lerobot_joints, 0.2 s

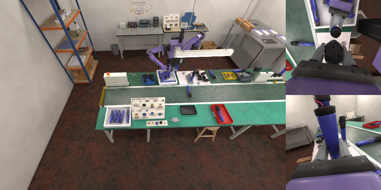R joints 102 71 36 129 61 -41 20, 382 -85 174, 30 95 0, 95 -30 0, 36. L joints 152 0 56 93 0 -85 160, 391 -56 338, 0 1 -100, -97 26 0, 53. Torso joints 723. Base. Camera 1939 -712 1481, -63 3 -77, 7 100 -2
{"right_j1.pos": 101.7, "right_j2.pos": 70.6, "right_j3.pos": 35.5, "right_j4.pos": 129.1, "right_j5.pos": 61.2, "right_j6.pos": -41.5, "right_j7.pos": 20.2, "right_grip.pos": 38, "left_j1.pos": 152.0, "left_j2.pos": -0.1, "left_j3.pos": 55.9, "left_j4.pos": 93.4, "left_j5.pos": 0.3, "left_j6.pos": -85.3, "left_j7.pos": 160.4, "left_grip.pos": 56, "t1.pos": 723.1, "forward.pos": 0.0, "left.pos": 0.0, "turn_left.pos": 0.0}

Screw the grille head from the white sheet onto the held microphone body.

{"right_j1.pos": 101.7, "right_j2.pos": 70.6, "right_j3.pos": 35.6, "right_j4.pos": 129.1, "right_j5.pos": 61.3, "right_j6.pos": -41.4, "right_j7.pos": 20.1, "right_grip.pos": 28, "left_j1.pos": 152.8, "left_j2.pos": -0.3, "left_j3.pos": 55.8, "left_j4.pos": 93.6, "left_j5.pos": 1.4, "left_j6.pos": -84.9, "left_j7.pos": 162.2, "left_grip.pos": 46, "t1.pos": 723.1, "forward.pos": 0.0, "left.pos": 0.0, "turn_left.pos": 0.0}
